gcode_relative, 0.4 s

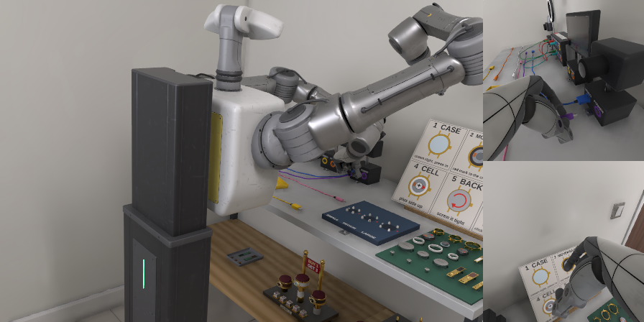R 645 -179 395, 41 41 -81, 71 -70 0, 22, tips 15 24 122, 17 77 124, 7 47 80, -11 44 71. L 681 76 47, 45 1 -89, 0 -100 -1, 0, tips 18 -41 122, 19 -61 123, 7 -49 68, -11 -47 60. Base. Camera -719 -1003 655, 60 73 -32, 78 -62 6

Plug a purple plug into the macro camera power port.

T1 G91 G1 X0.1 Y0.0 Z0.0 A0.0 B0.0 C0.0 S22.2
T2 G91 G1 X32.8 Y-0.4 Z-16.7 A-0.4 B0.1 C0.7 S0.0
